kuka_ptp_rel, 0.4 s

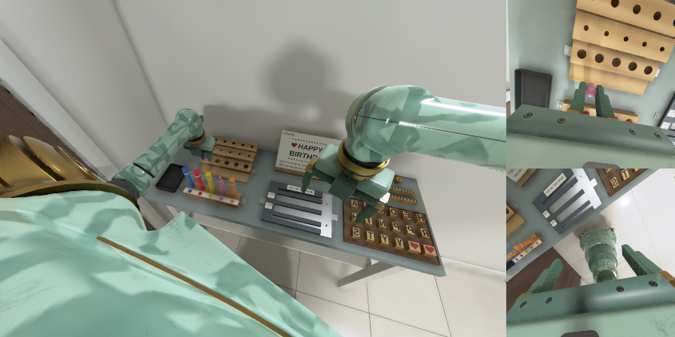R joints 100 9 -97 106 126 -99 126, 348 26 1130, 0 0 -100, 0 -100 0, 110. L joints 6 37 9 90 67 -107 -133, 398 501 907, 17 7 -98, 36 -93 0, 18. Torso joints 458. Base. Camera 93 45 1488, 50 36 -79, 59 -81 0

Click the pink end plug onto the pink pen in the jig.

L: PTP_REL {A1 -5.32, A2 1.42, A3 -1.09, A4 22.43, A5 13.10, A6 -18.90, A7 25.04}
L: GRIP(0.4)
